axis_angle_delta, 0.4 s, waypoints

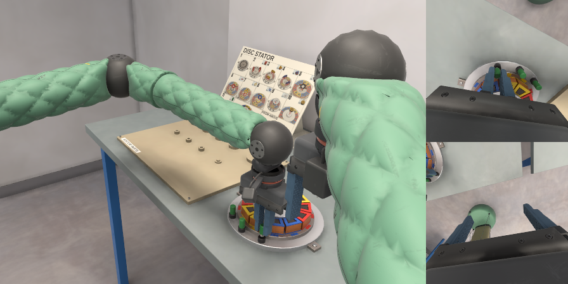R 586 -430 1124, 0 0 -100, 0 -100 0, 110. L 726 -175 902, 0 0 -100, -18 98 0, 13. Camera 245 -657 1437, 52 73 -44, 82 -57 2

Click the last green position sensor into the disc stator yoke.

right position: 0.0 0.0 0.0; rotation: 0.75 0.12 0.65 0.1
left position: -0.1 0.0 -0.8; gripper: 0.0
